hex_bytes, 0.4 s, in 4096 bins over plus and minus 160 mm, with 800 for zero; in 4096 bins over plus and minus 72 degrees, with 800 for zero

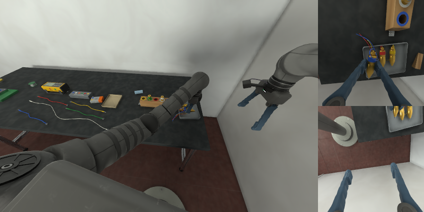R 416 383 312, 0 100 0, 10 0 99, 124. L 202 540 494, -1 99 13, 27 -12 95, 24. Camera 628, 0 72 70, 100 0 0

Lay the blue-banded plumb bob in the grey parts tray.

7F88057FF8008008000006FF8899138777E174AFF7
